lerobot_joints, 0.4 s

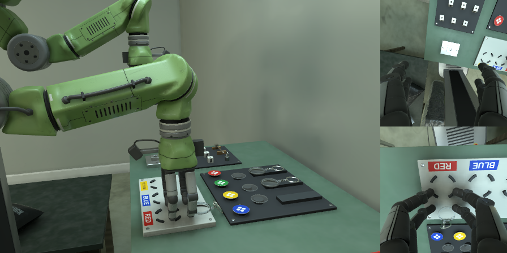R joints 1 -51 52 98 137 123 56, 298 -202 19, 1 0 -100, 17 99 0, 34, tips 18 -25 147, 18 25 147, -18 25 146, -18 -25 146. L joints -10 -68 95 91 105 164 -154, 316 154 192, 0 0 -100, 0 -100 0, 126, tips 18 74 147, 18 -74 147, -18 -74 147, -18 74 147. Torso joints 774. Base. Camera 131 -707 319, 35 90 -25, 93 -37 -3
{"right_j1.pos": 1.2, "right_j2.pos": -50.7, "right_j3.pos": 51.9, "right_j4.pos": 98.4, "right_j5.pos": 137.2, "right_j6.pos": 123.4, "right_j7.pos": 55.8, "right_grip.pos": 27, "right_thumb_x.pos": 18.4, "right_thumb_y.pos": -25.0, "right_thumb_z.pos": 146.6, "right_index_x.pos": 18.4, "right_index_y.pos": 24.9, "right_index_z.pos": 146.7, "right_middle_x.pos": -18.4, "right_middle_y.pos": 24.7, "right_middle_z.pos": 146.4, "right_ring_x.pos": -18.4, "right_ring_y.pos": -24.7, "right_ring_z.pos": 146.5, "left_j1.pos": -10.4, "left_j2.pos": -67.5, "left_j3.pos": 94.9, "left_j4.pos": 90.7, "left_j5.pos": 105.5, "left_j6.pos": 164.2, "left_j7.pos": -154.2, "left_grip.pos": 100, "left_thumb_x.pos": 18.4, "left_thumb_y.pos": 74.0, "left_thumb_z.pos": 146.6, "left_index_x.pos": 18.4, "left_index_y.pos": -74.1, "left_index_z.pos": 146.5, "left_middle_x.pos": -18.4, "left_middle_y.pos": -74.1, "left_middle_z.pos": 146.5, "left_ring_x.pos": -18.4, "left_ring_y.pos": 74.1, "left_ring_z.pos": 146.5, "t1.pos": 774.3, "forward.pos": 0.0, "left.pos": 0.0, "turn_left.pos": 0.0}

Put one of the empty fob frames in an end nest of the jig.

{"right_j1.pos": 1.1, "right_j2.pos": -48.0, "right_j3.pos": 54.9, "right_j4.pos": 95.8, "right_j5.pos": 134.0, "right_j6.pos": 128.5, "right_j7.pos": 56.2, "right_grip.pos": 24, "right_thumb_x.pos": 18.4, "right_thumb_y.pos": -23.9, "right_thumb_z.pos": 146.6, "right_index_x.pos": 18.4, "right_index_y.pos": 24.0, "right_index_z.pos": 146.7, "right_middle_x.pos": -18.4, "right_middle_y.pos": 23.8, "right_middle_z.pos": 146.5, "right_ring_x.pos": -18.4, "right_ring_y.pos": -23.8, "right_ring_z.pos": 146.5, "left_j1.pos": -10.4, "left_j2.pos": -67.5, "left_j3.pos": 94.9, "left_j4.pos": 90.7, "left_j5.pos": 105.5, "left_j6.pos": 164.2, "left_j7.pos": -154.2, "left_grip.pos": 100, "left_thumb_x.pos": 18.4, "left_thumb_y.pos": 74.0, "left_thumb_z.pos": 146.6, "left_index_x.pos": 18.4, "left_index_y.pos": -74.1, "left_index_z.pos": 146.5, "left_middle_x.pos": -18.4, "left_middle_y.pos": -74.1, "left_middle_z.pos": 146.5, "left_ring_x.pos": -18.4, "left_ring_y.pos": 74.1, "left_ring_z.pos": 146.5, "t1.pos": 774.3, "forward.pos": 0.0, "left.pos": 0.0, "turn_left.pos": 0.0}
